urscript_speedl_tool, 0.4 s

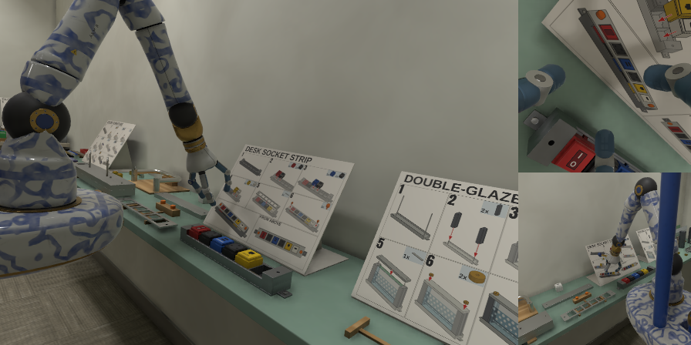R -113 218 950, 36 89 26, 84 -19 -51, 69, tips 0 -43 147, 37 21 146, -37 21 147. Base. Camera 338, 2 15 99, 99 -10 0

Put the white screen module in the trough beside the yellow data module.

speedl(in_tool([0.089, -0.120, 0.006, 0.23, 0.25, -0.63]), a=5)
rq_move(130)
set_thumb([0.000, 0.000, 0.000])
set_index([0.000, 0.000, 0.000])
set_middle([0.000, 0.000, 0.000])
set_base([0.000, 0.000, 0.000])
